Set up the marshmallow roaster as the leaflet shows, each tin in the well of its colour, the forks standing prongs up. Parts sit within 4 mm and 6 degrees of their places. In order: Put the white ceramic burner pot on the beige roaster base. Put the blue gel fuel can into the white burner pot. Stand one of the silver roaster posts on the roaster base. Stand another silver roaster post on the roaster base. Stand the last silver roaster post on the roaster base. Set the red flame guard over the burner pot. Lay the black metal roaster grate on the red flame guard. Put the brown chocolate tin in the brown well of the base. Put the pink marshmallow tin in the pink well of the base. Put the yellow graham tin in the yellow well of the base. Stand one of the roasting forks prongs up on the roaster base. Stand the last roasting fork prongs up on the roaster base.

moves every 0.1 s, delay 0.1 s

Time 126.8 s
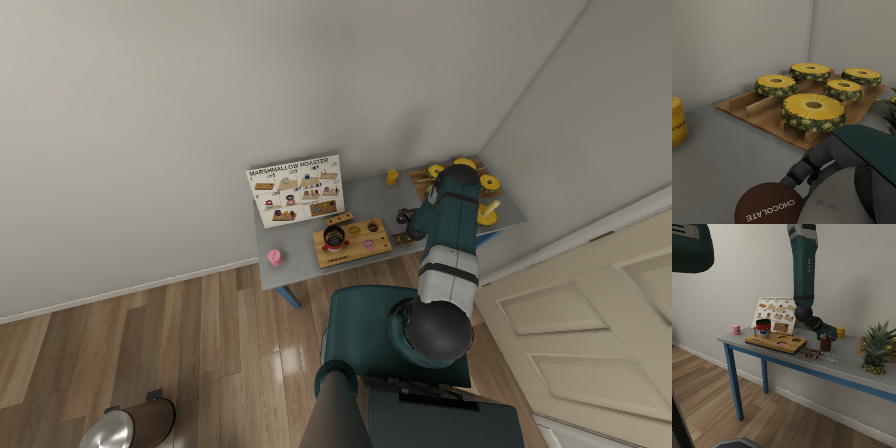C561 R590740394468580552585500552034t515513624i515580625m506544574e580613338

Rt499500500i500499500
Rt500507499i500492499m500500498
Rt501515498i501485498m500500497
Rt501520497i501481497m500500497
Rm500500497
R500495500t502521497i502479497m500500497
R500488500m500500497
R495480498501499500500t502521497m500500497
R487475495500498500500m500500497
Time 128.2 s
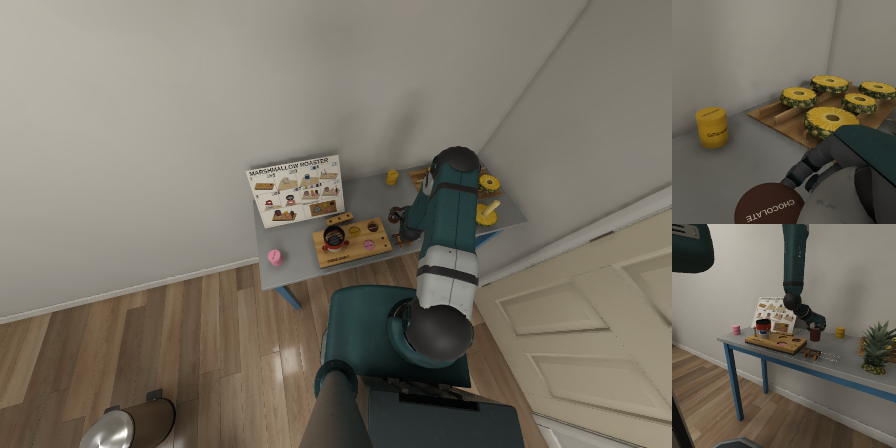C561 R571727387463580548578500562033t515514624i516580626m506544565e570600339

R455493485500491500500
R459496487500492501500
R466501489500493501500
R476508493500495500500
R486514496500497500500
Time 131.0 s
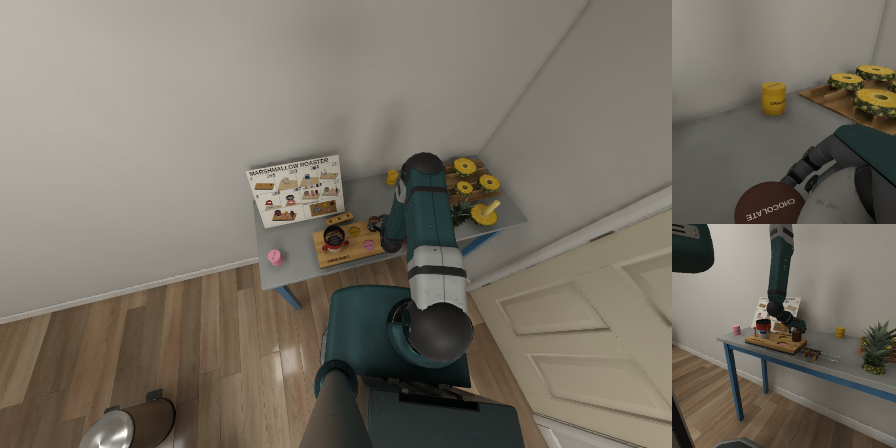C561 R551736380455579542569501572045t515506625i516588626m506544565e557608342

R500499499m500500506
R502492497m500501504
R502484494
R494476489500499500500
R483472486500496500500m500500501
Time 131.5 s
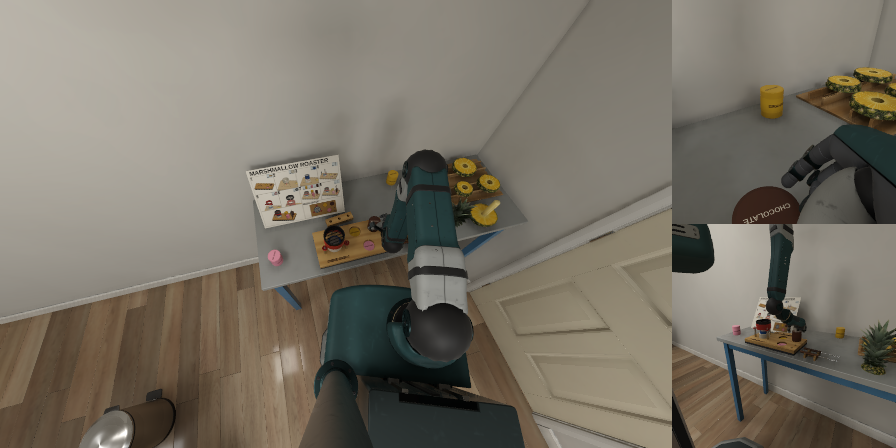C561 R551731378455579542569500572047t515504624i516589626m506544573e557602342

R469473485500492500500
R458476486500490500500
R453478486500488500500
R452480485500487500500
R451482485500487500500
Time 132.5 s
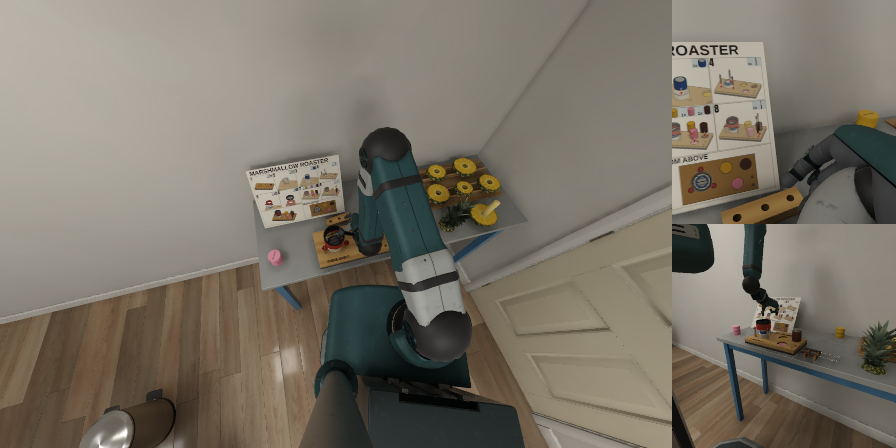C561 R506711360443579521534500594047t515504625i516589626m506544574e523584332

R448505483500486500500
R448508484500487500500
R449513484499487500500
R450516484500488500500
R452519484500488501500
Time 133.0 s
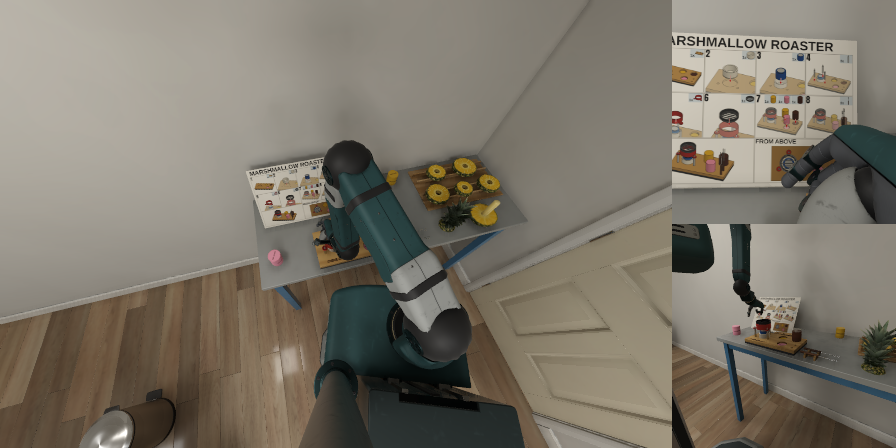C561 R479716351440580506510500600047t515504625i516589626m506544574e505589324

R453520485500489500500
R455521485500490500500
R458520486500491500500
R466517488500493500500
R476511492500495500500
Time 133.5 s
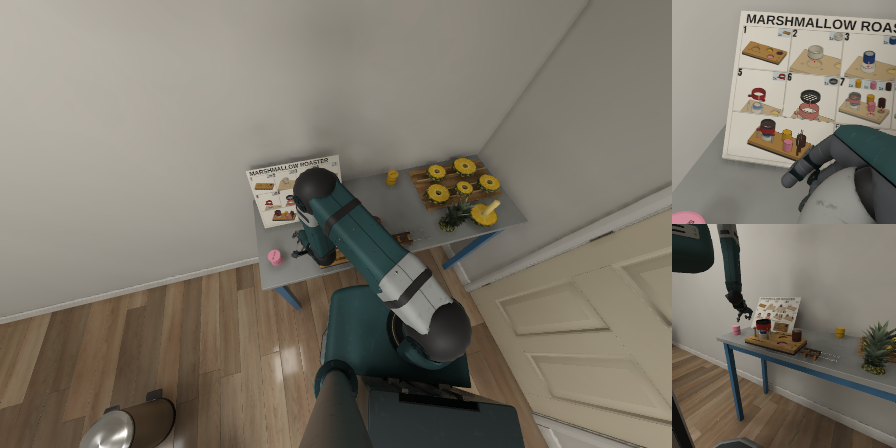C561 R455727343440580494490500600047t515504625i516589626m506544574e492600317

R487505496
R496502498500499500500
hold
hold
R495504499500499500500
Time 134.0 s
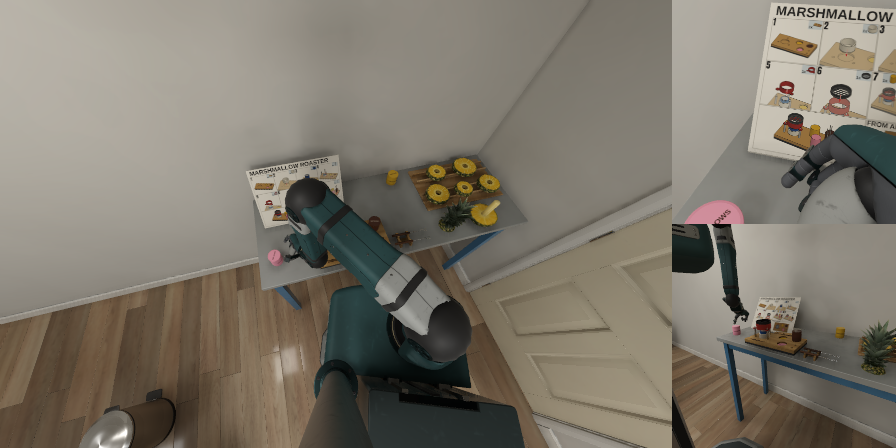C561 R450729341440580492487500599047t515504625i516589626m506544574e490601316

R489509498500498500500
R483513496500497500500
R480515496500497500500
R480515496500497500500
R482515496500497500500
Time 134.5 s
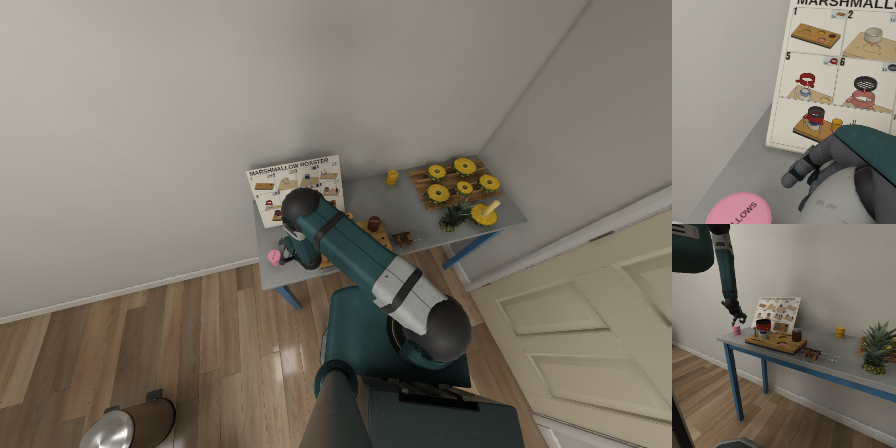C561 R442736339441580488481500598047t515504625i516589626m506544574e487608313

R485513497500497500500
R488510498
R494505499
hold
hold
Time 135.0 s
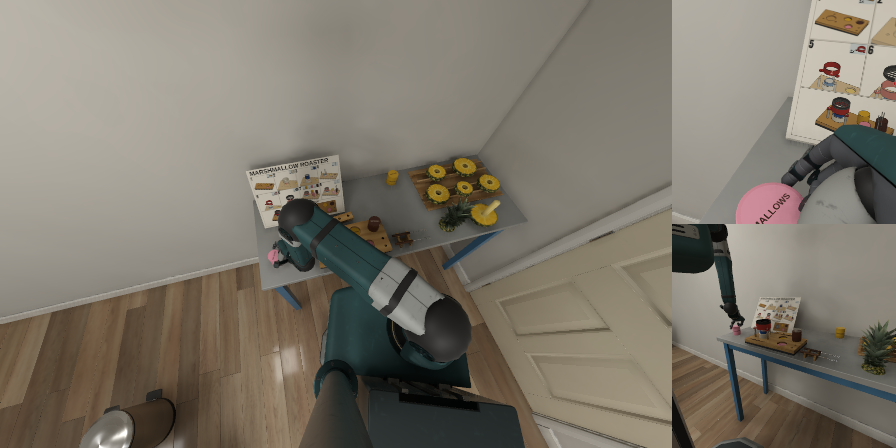C561 R436740338441579487479500598047t515504625i516589626m506544574e485613311

hold
R500500500
Rt500504500i500497500
hold
Rt500504500
Rt500504500i500497500
Rt500504500
Ri500497500
Rt500503500i500497500
Rt500503500i500496500
Rt500503500
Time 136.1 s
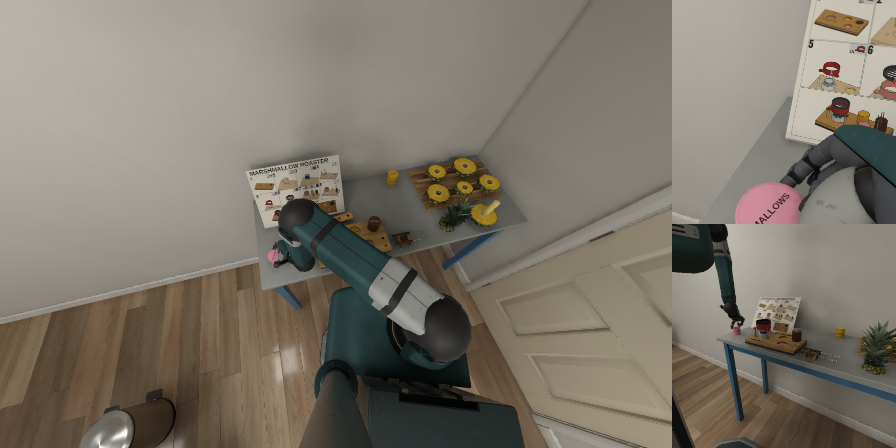C561 R436740338441579487479500598036t515512625i516582626m506544574e485613311

Rt500503500i499501500
Ri500497500
Rt501510499i501489499m500500497
Rt501517497i501480497
Rt501519497i501481497m500500497
R501495499t501521496i501479496m500500497
R502486499m500500497
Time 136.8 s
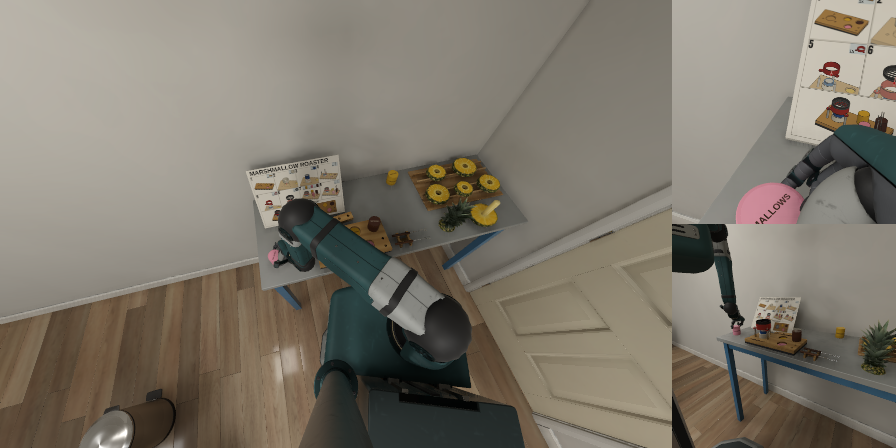C561 R437740338441580487479501598033t515514624i515580625m506544571e485612311

R508477498m500500497
R519471495500502500500i503479497m500500497
R531472491500503501500
R542479488500504500500m500500497
R548484487500505500500
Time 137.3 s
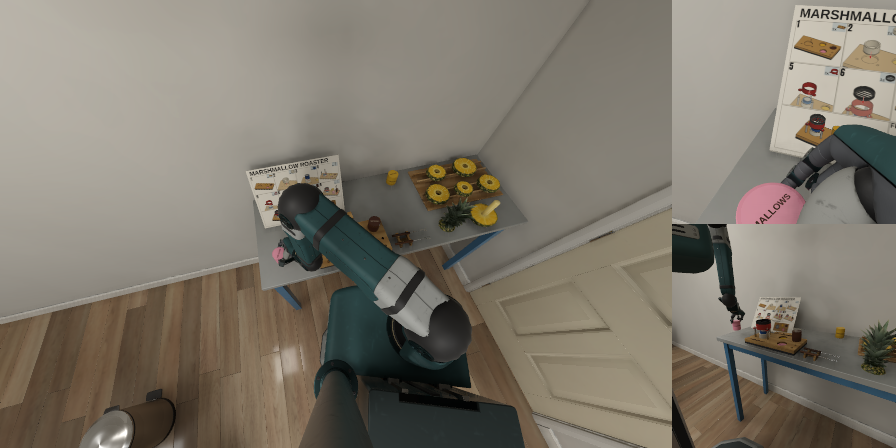C561 R450727335440579490483500599032t515515624i515580625m506544566e489599313

R550485486500506500500m500500497
R550486486500506500500
R550486486500507500500
R551487487500508500500m500501499
R551488489500509500500
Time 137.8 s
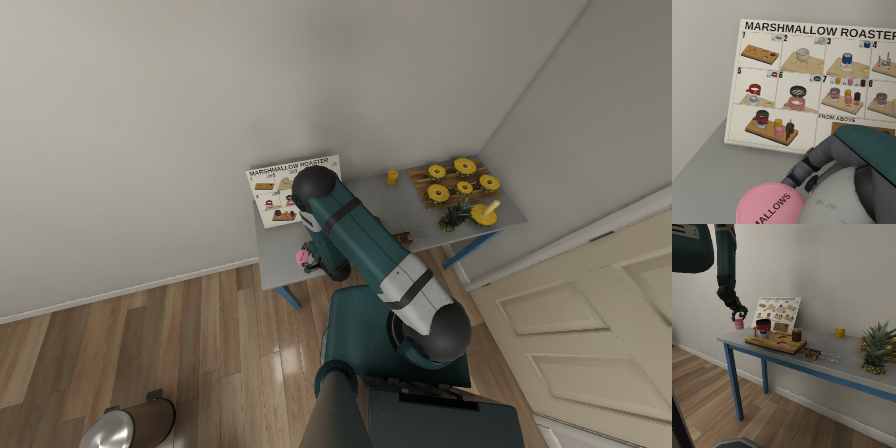C561 R477719328439580497495500600033t515515624i515580626m506544563e497594319

R552489492500511500500
R554491496500513500500
R554495501500515500500
R553498506500517500500
R552501512500518500500
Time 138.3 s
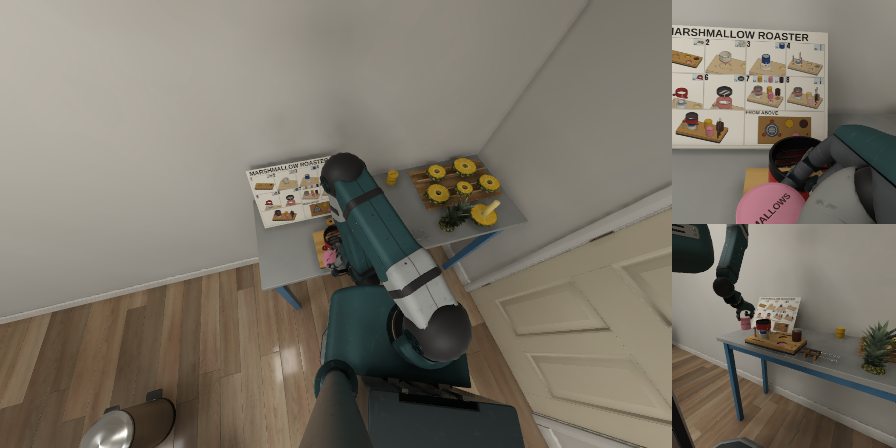C561 R505714328440579512520500598033t515515624i515580626m506545563e513598332

R551504517500519500500
R549507522500519500500
R546509527500518500500
R544512530500516499500
R542514532500515499500
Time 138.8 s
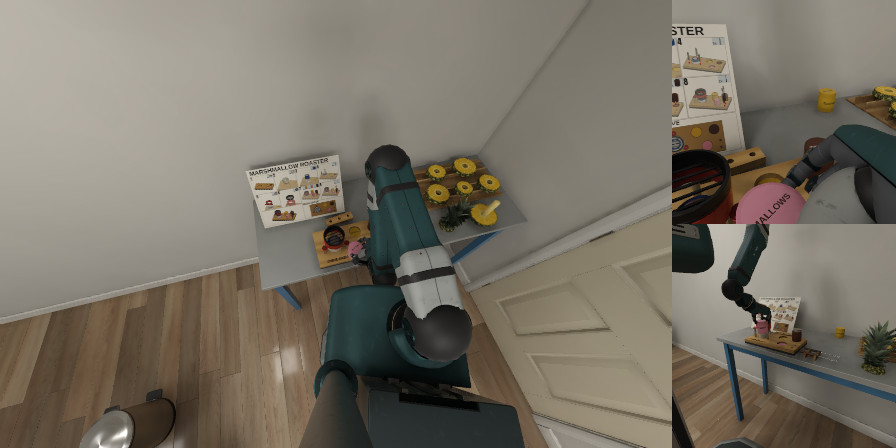C561 R530718342447579531551500586033t515515624i515580626m506545563e539601341

R538516532500513499500
R533517529500510499500
R525519522500507499500
R515521512500504500500
R507516504500502500500
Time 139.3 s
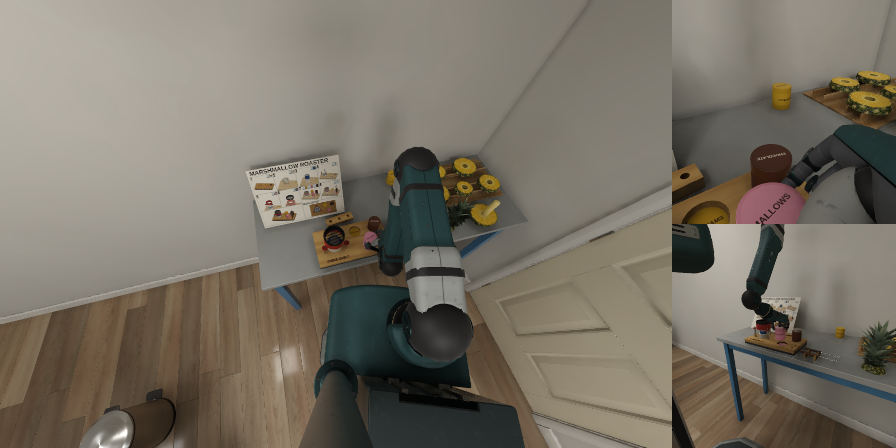C561 R544729355453579539564500577033t515515624i515580626m506545563e553606342

R503507501
hold
hold
hold
R501503500
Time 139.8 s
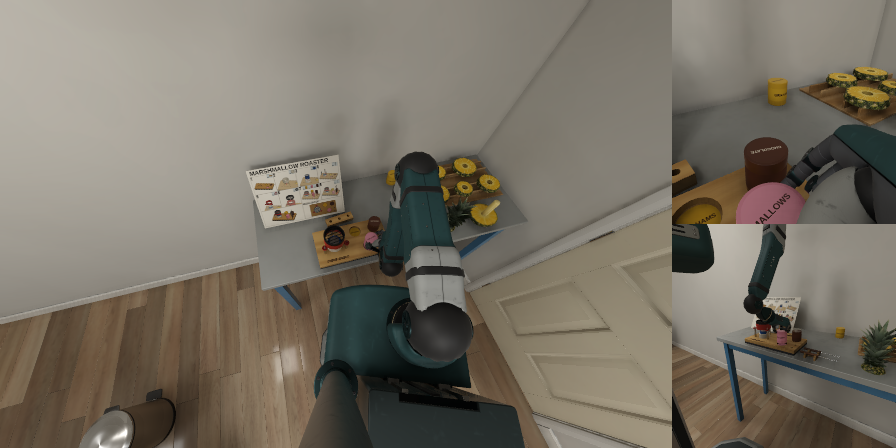C561 R545730355454579539565500576033t515515624i515580626m506545563e553608343

R500505499
R500506499
R500505500
R500508500
R500510500
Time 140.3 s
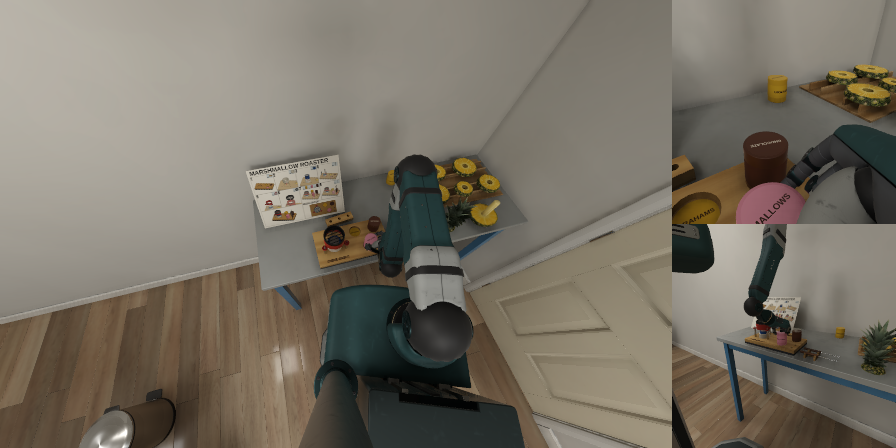C561 R545734355454579539565500576033t515515624i515580626m506545563e553612343

R500507500
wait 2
R501501500t500515498i501484498
R501502500t500505500i500495500
Rt500499500i500501500
Rt500497500i500503500
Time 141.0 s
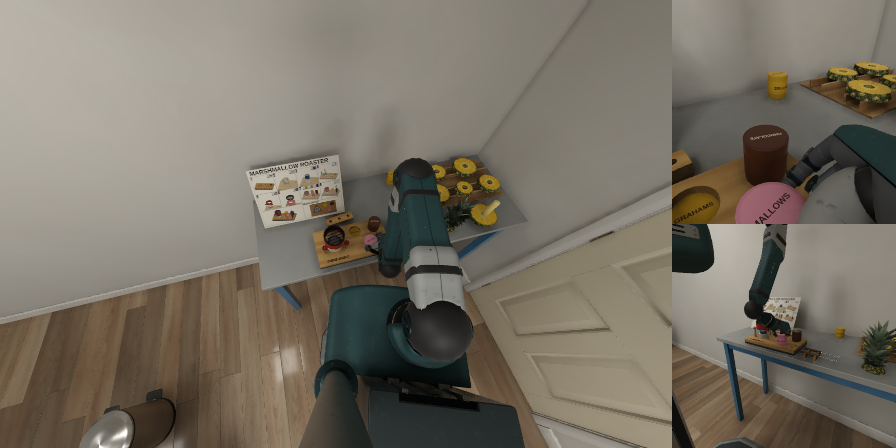C561 R545736355454579540565500576035t516513624i515581626m506545563e553614343

R500501500t499495500i500505500
Rt499490500i500509500m500499505
Rt500492500i500506500m500499506
Rt500495500m500500507
R501499500t500499500m500500506
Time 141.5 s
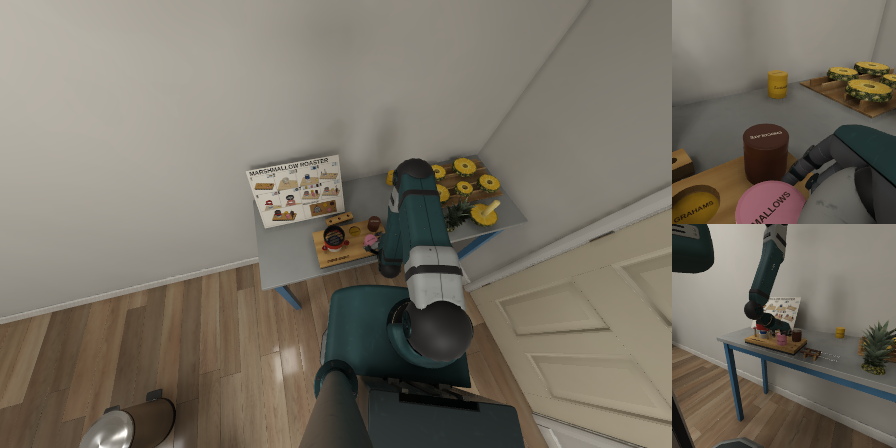C561 R545736355454579539565500576048t515504624i515590626m506544568e553614343

R504492499500501500500m500500505
R507484498500502500500
R513477506500504500500m500500502
R519474517500505500500
R522476530501506500500
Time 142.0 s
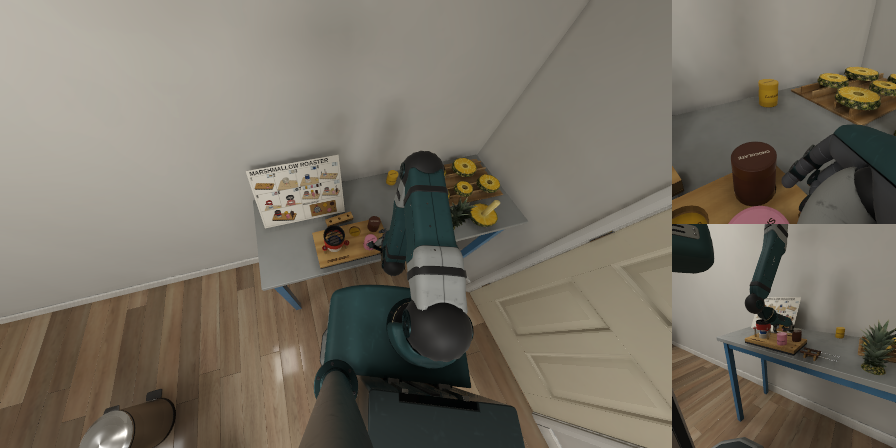C561 R550727358456579542569500573048t515504624i515589626m506544574e558603342

R523480539501506500500
R524482544500505500500
R525482544500505500500
R525481543501505500500
R525481543501504500500
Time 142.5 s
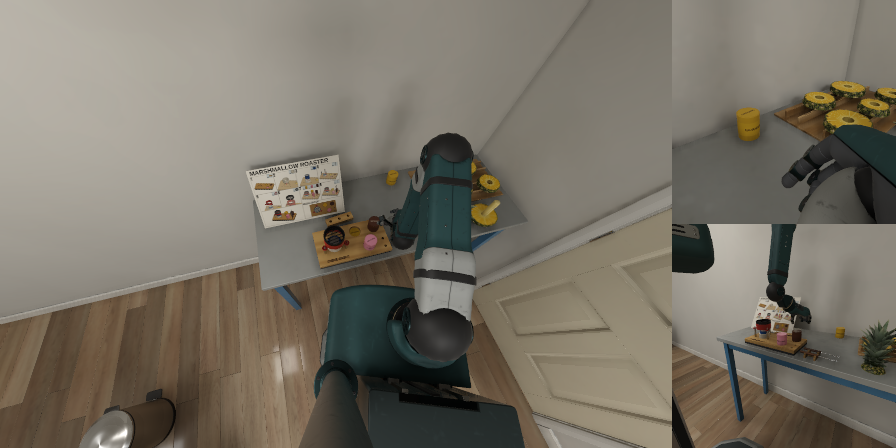C561 R563717381459578547575500566048t515504624i515589626m506544574e564589338

R525482544500504500500
R525482544500504500500
R525482544501504500500
R526482543501503500500
R526482543501503500500
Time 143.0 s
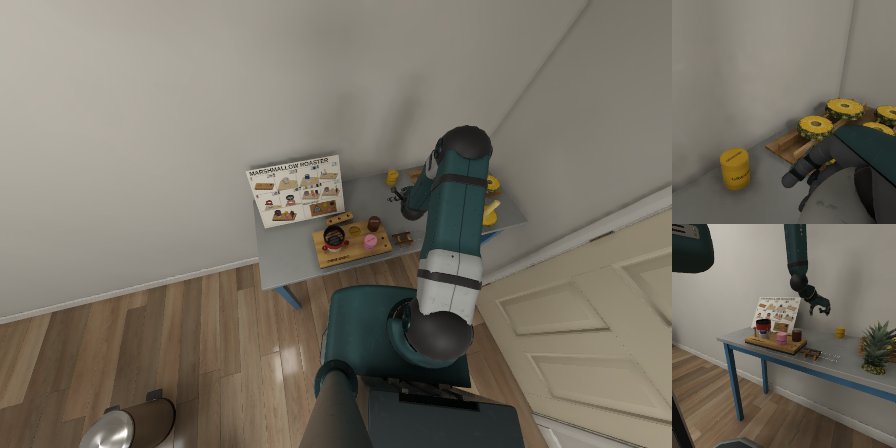C561 R575707406462578550579500561048t515504624i515589626m506544574e569584335

R526481543501503500500
R526482543500503500500
R525482543500503500500
R524482542501502500500
R523483539501502500500
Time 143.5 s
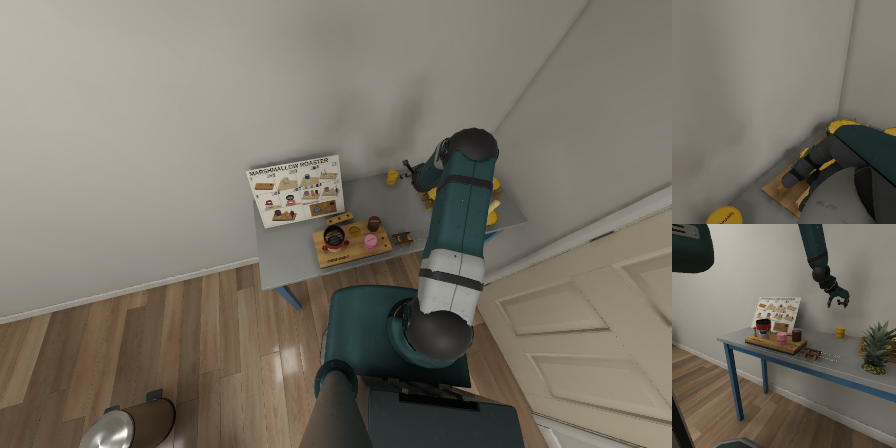C561 R588697430464577552582500557048t515504624i515589626m506544574e572587335

R519487531501502500500
R514491522
R509495511
R504498503
hold
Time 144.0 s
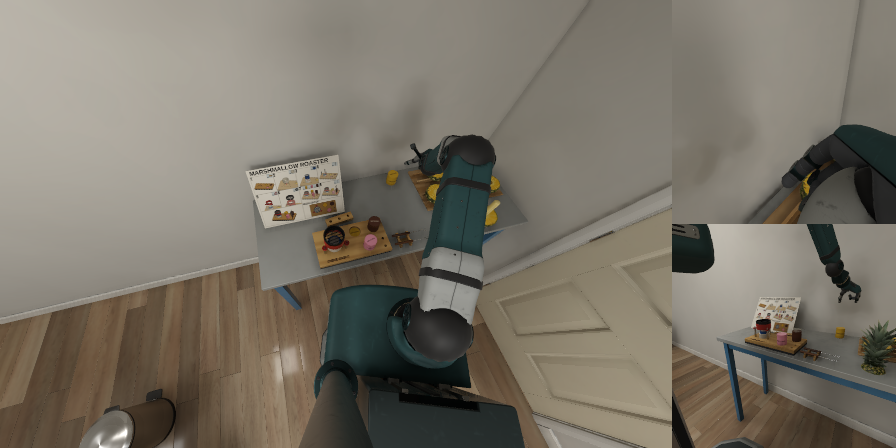C561 R594693440465577553583500556048t515504624i515589626m506544574e573591336

hold
R500501500
R500503500e500503500
R500509500e500509500
R500515500e500515500
R500521500e500520500
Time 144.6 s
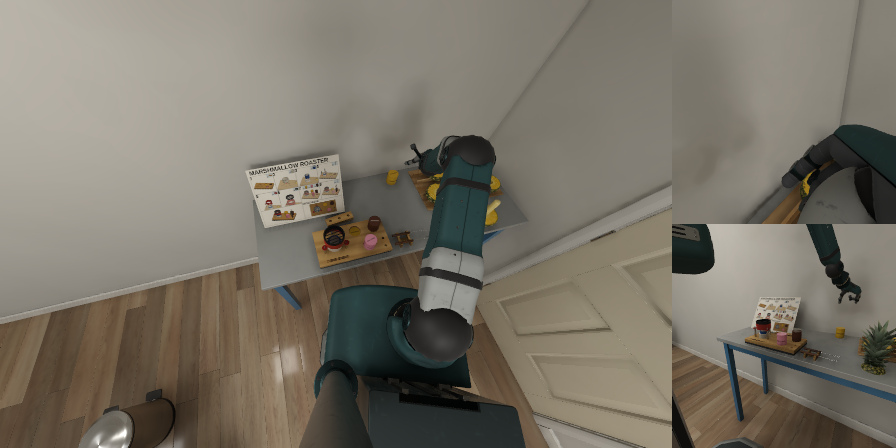C561 R594693440465577553583500556048t515504624i515589626m506544574e574592336

R500525500e500524501
R500525500e500524501
R500522500e500521500
R500519500e500519500
R500517500e500517500
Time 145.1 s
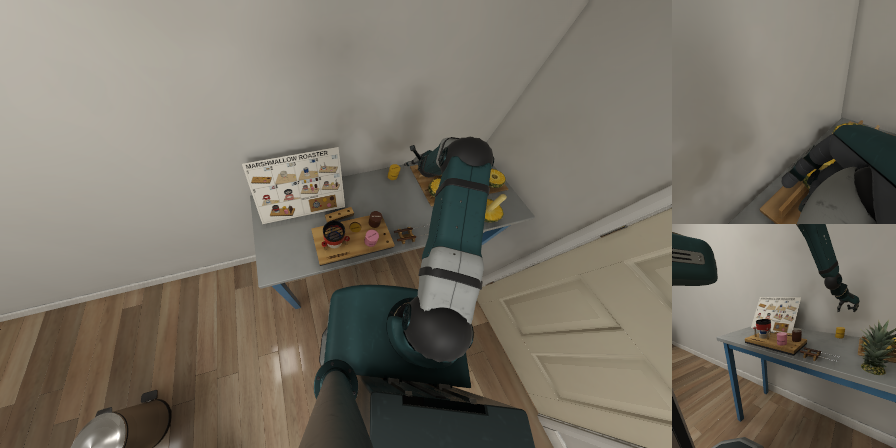C561 R594695440465577554583500556048t515504624i515589626m506544574e574593336

R500517500e500517500
R500517499e500517499
R500520499e500520499
R500521500e500522500
R500521500e500522500
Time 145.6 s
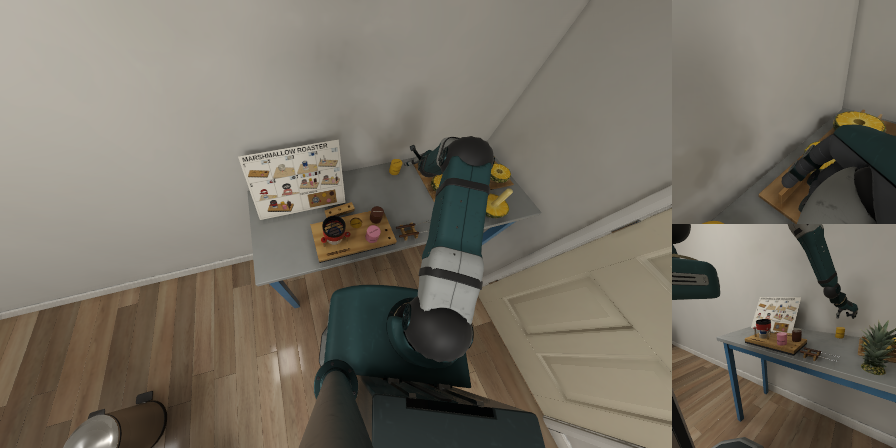C561 R594695440465577553583500556048t515504624i515589626m506544574e574593336

R500522500e500522500
R500522500e500522500
R500518500e500519499
R500512500e500514498
R500505500
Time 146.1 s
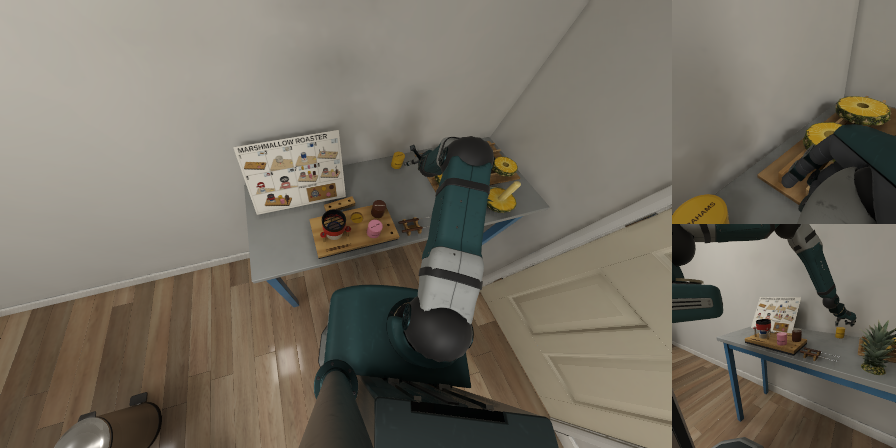C561 R594694440465577553583500556048t515504624i515589626m506544574e573592336

hold
hold
hold
hold
R498499507499499500500
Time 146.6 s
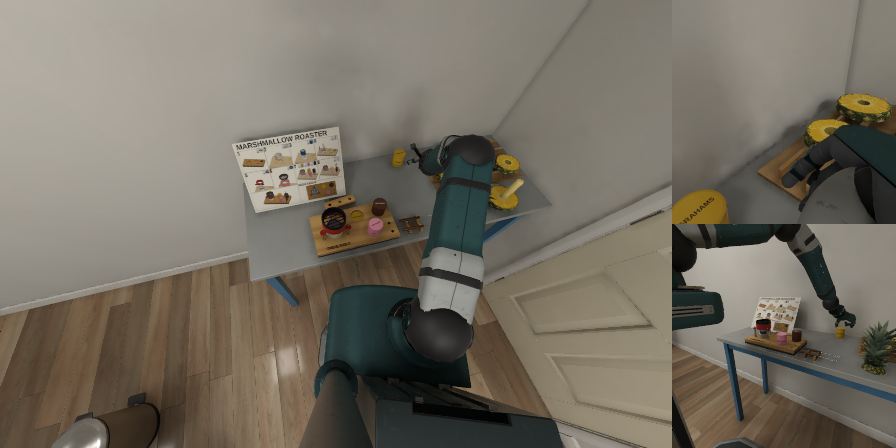C561 R594693440465577554583500556048t515504624i515589626m506544574e573590336

R496498513498498499500
R495498516497497499500
R495498515498497499500
R497499509499498499500
hold
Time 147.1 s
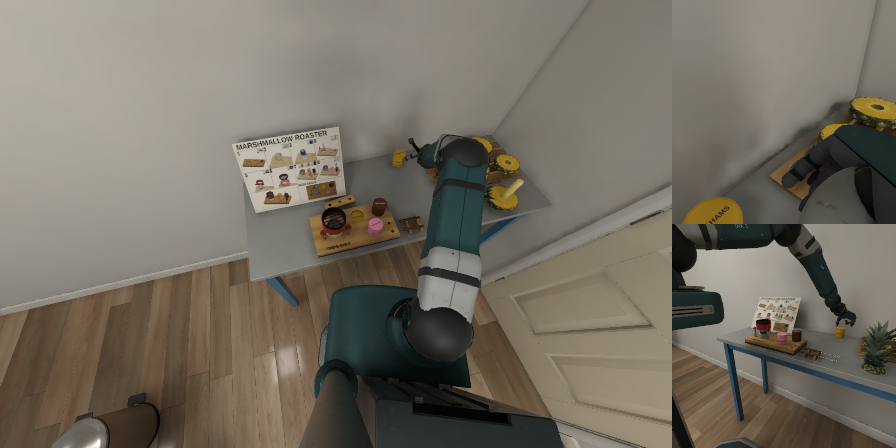C561 R591692447464579549581500559048t515504624i515589626m506544574e572594337

hold
hold
R497504504
R493509509500499500500
R489513513500498500500
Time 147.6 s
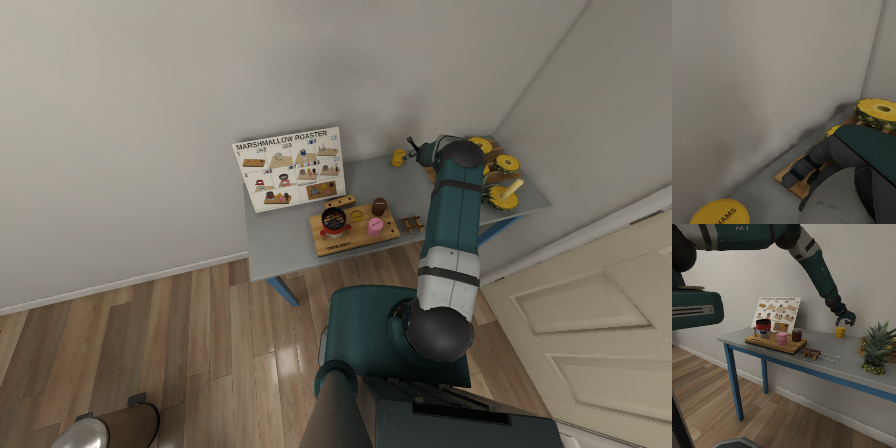C561 R590694449463579549580500560048t515504624i515589626m506544574e571597338

R488515515500498500500
R488516515500498500500
R489515514500498500500
R491512512501498500500
R493510509
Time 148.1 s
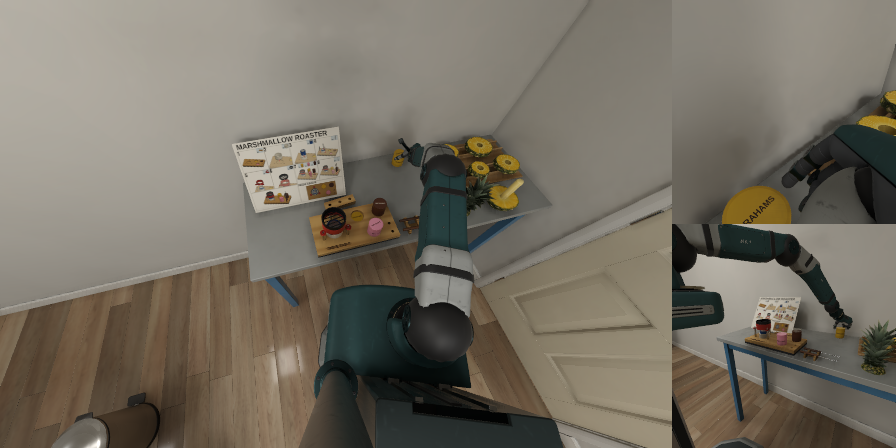C561 R584702456461579547578501563048t515504624i515589626m506544574e569610341

R496505505
R499502502500500500500
hold
hold
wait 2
Rt500505500i500496500
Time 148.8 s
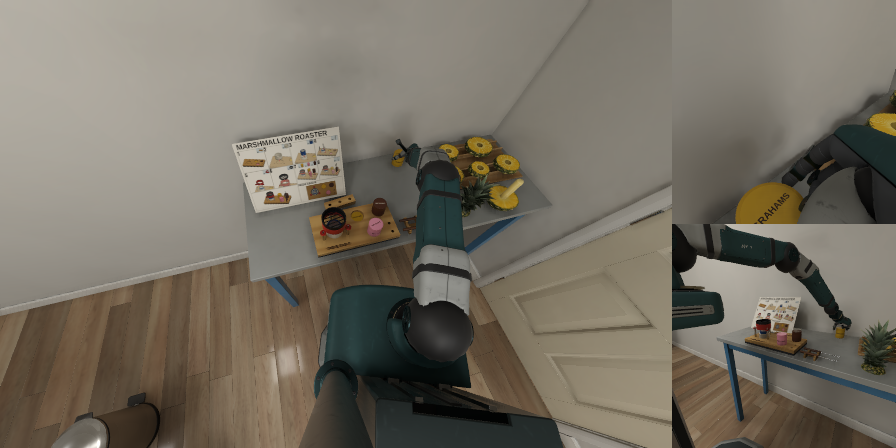C561 R583703458461579547577500563048t515504624i515589626m506544574e568613341

hold
Ri500496500
Rt500504500i500496500
Rt500504500i500496500
Rt500504500i500496500
Rt500504500i500495500
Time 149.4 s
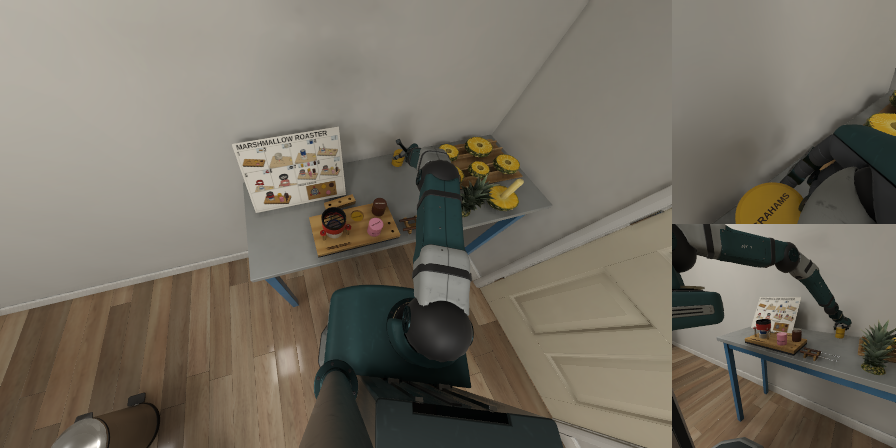C561 R583703458461579547577500563036t515512624i515581626m506544574e568613341

Rt500503500
Rt500499500i500499500
Rt501507499i501493499m500500499
Rt501515498i501485498m500500497
Rt501520497i501481497
R500495499m500500497
R499486499t501521497i502479497m500500497
R495477498500499500500m500500497
R488474495500498500500m500500497
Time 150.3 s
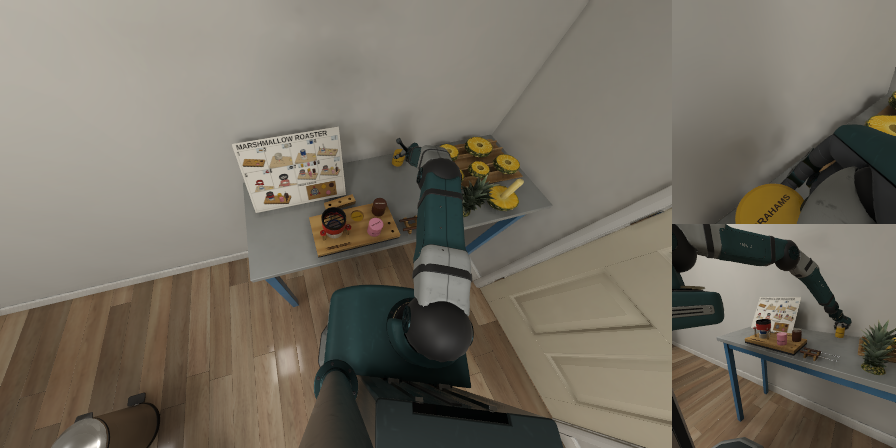C561 R582699457461579547577500563033t515513624i515579625m506544569e568608341

R478476489500497500500m500500497
R467484483500496500500
R461489476499495500500m500500497
R460492470499494500500
R461493466500495500500
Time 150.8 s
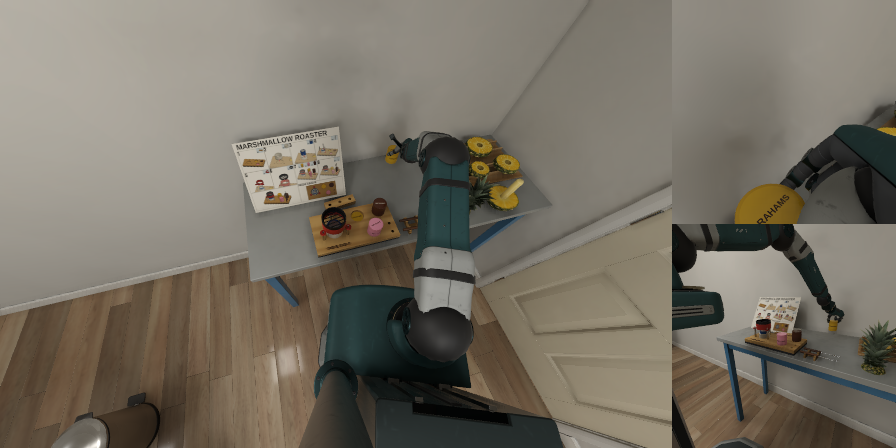C561 R568690448458579544573500569033t515513624i515579626m506544565e561589338

R463495462500495500500m500501498
R466496459499495500500
R468497457499495500500
R471498455499496500500
R473499453500496501500
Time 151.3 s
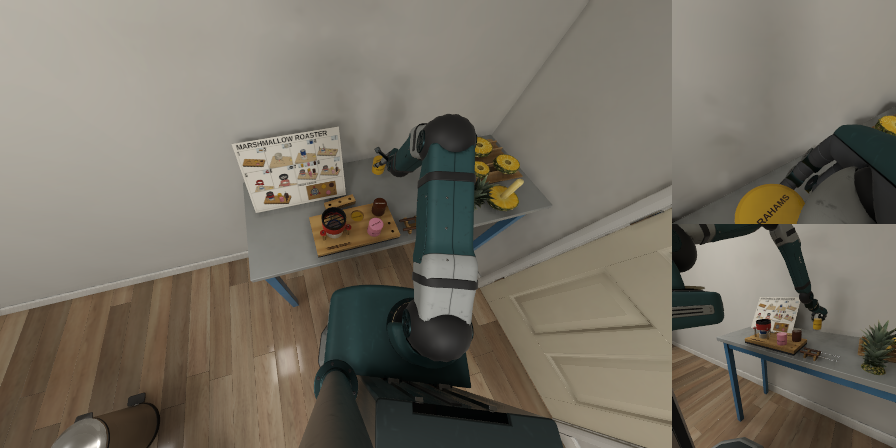C561 R550687426455579541566500575034t515513624i515579626m506545563e554573331

R475499452500496501500
R477500452499496500500
R478500452499496500500
R478500452500496500500
R478501451500495500500
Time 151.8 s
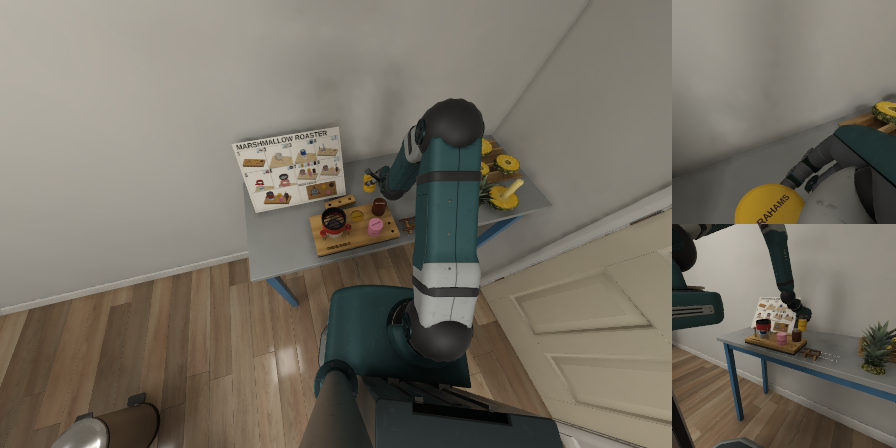C561 R539687400452579537561500579034t515513624i515579626m506545563e549564325

R477501451499495500500
R479502456499495501500
R482506462500496501500
R487511473500497501500
R492516485500498500500
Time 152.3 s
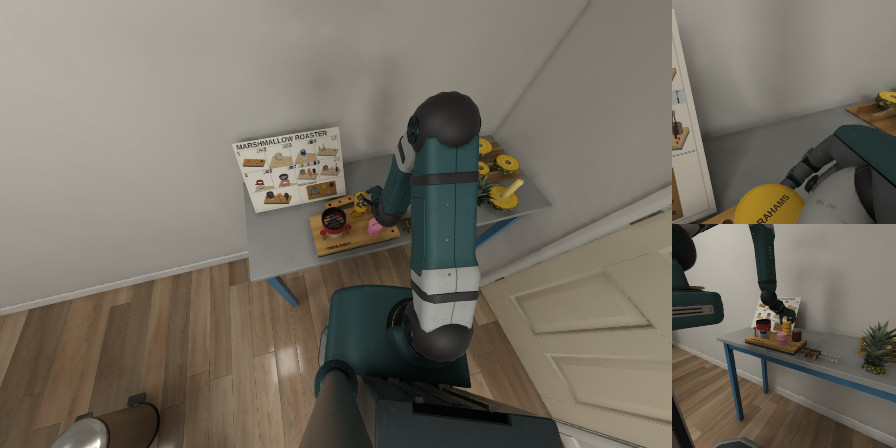C561 R530688376449579534555500584034t515513624i515579626m506545563e544562323

R496515493
R498508498
hold
R499499500499500500500
hold
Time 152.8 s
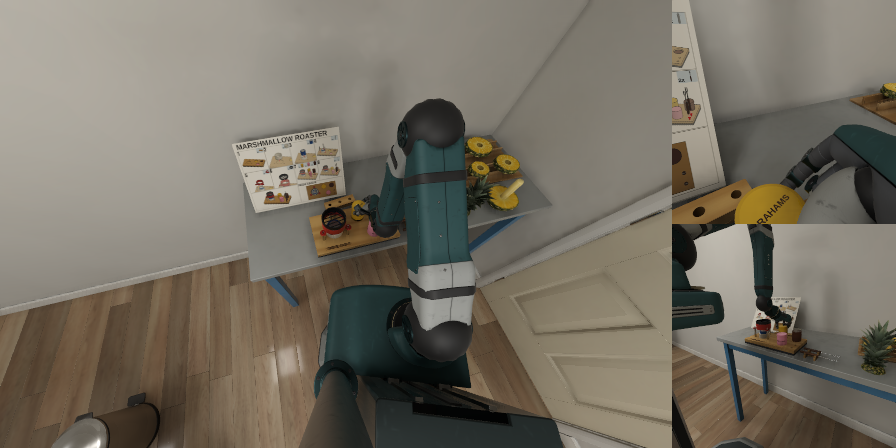C561 R528693374448579533553500585034t515513624i515579626m506545563e543566326

R500500500500500500500
R500501500
R500503500501500501500
R500505500501501501500
R501505500
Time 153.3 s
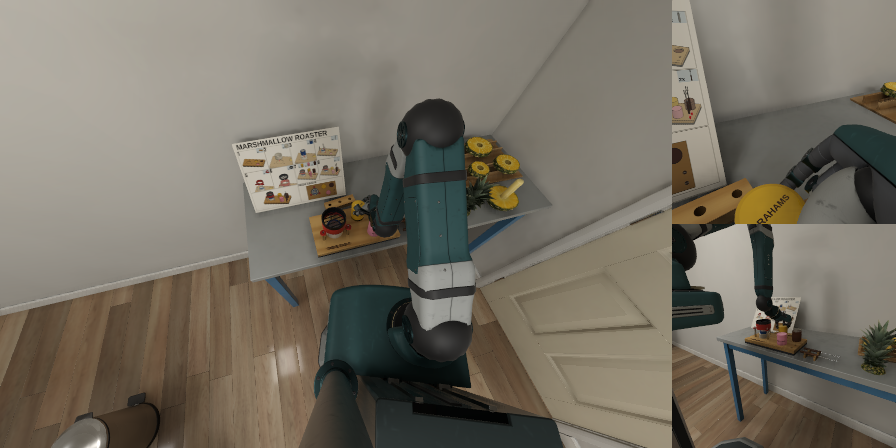C561 R528694374448579533554500584034t515513624i515579626m506545563e543567327

R501506500
R500509500
R500509500
R500505500
hold
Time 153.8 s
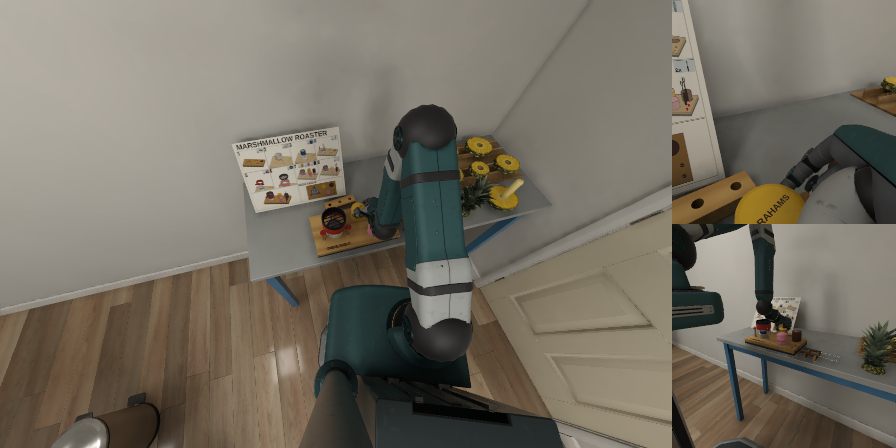C561 R528698374448578533554500584034t515513624i515579626m506545563e543571329

hold
Rt501511499i501490499
R500501500t500499500i500499500
Rt500498500i500502500
Rt500496500i500504500
Rt500491500i500509500m500499503
Ri500509500m500499507
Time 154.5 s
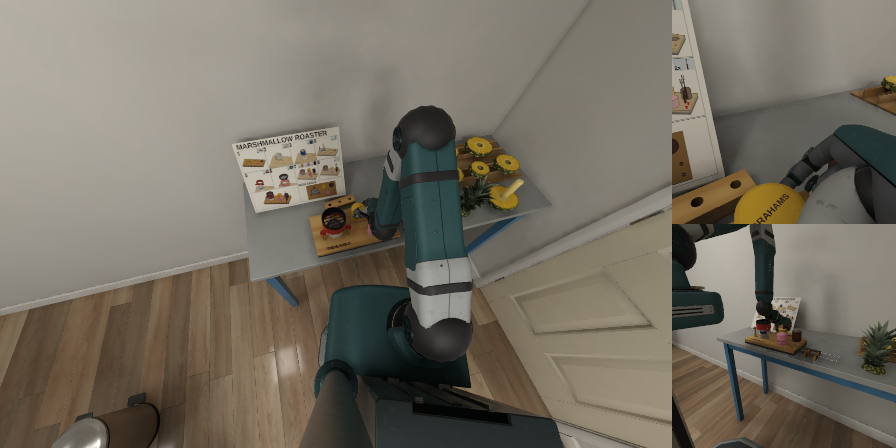C561 R528698374448578533554500584039t515510624i516583626m506545563e543571329

Rt500495500i500506500m500498507
Rt500499500i500501500m500499507
Rm500500505
hold
hold
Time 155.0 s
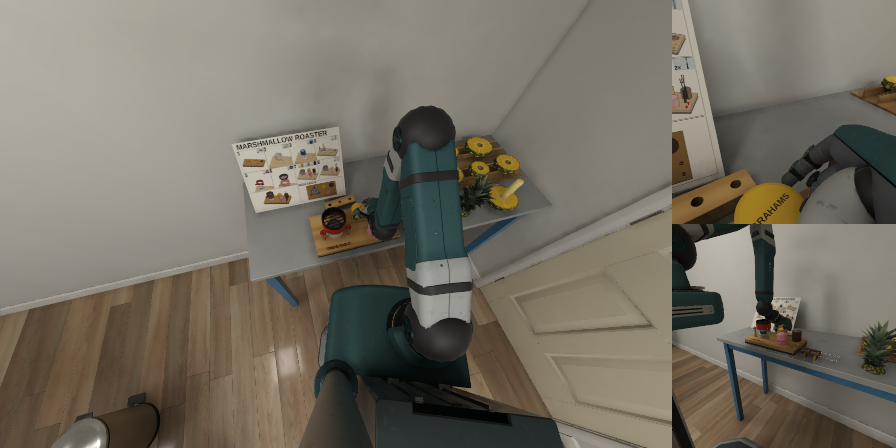C561 R528698374448578533554500584048t515504624i516590626m506543573e543571329

Rm500500501
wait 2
R504491498500501500500
R508482496498503501500
R511478496495506503500
R511479497492508506500
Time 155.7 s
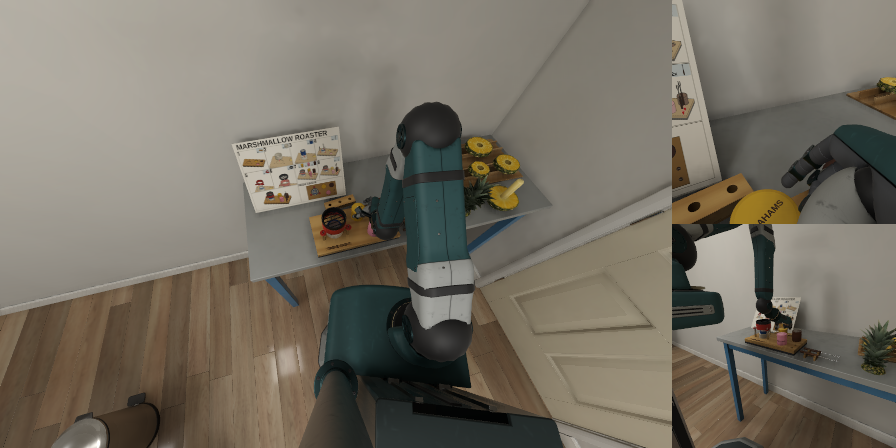C561 R530693373448578533557503582047t515504624i516589626m506543574e545564325

R509483500490510507500
R508488501488511508500
R508491503487512508500
R508492503487512508500
R509492503487512507500
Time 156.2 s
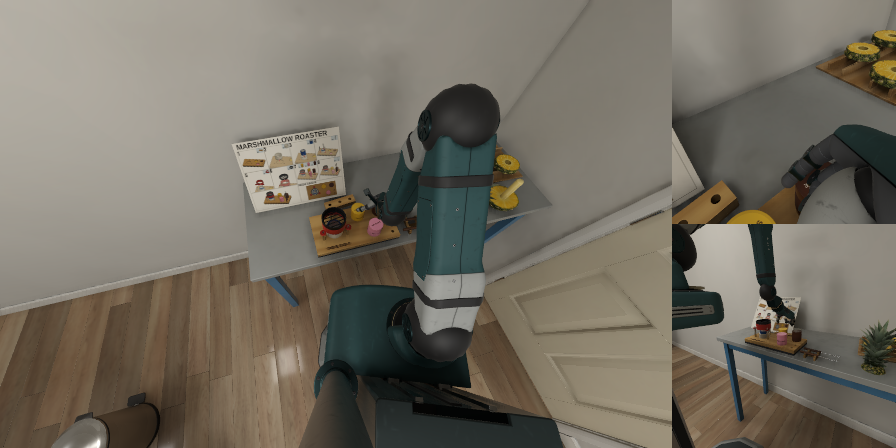C561 R535686373443577528569527567047t515504624i516589626m506543574e548553315

R509493503487513507500
R509494503488513506500
R509495503488513506500
R510495504488514506500
R510495504488514505500
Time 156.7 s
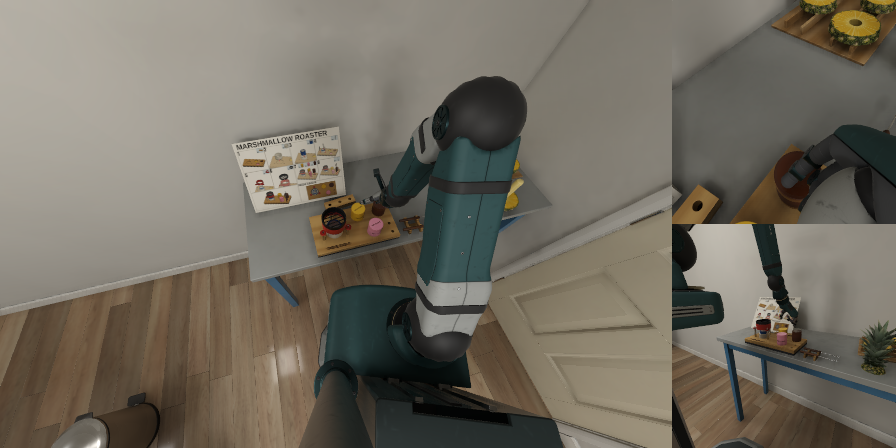C561 R539683374440576525578549539047t515504624i516589626m506543574e550550311

R510496503488514505500
R511498503487514504500
R511498503487514504500
R510498504488515503500
R510499504488515503500
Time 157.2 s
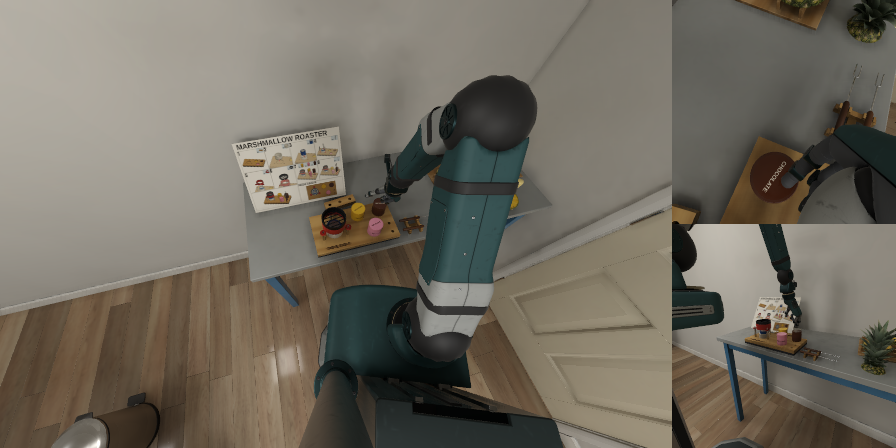C561 R544681376440577524579561504047t515504624i516589626m506543574e552550311

R511500504488514502500
R512500503488514502500
R511500503488515501500
R510499504488515501500
R510500505488515500500
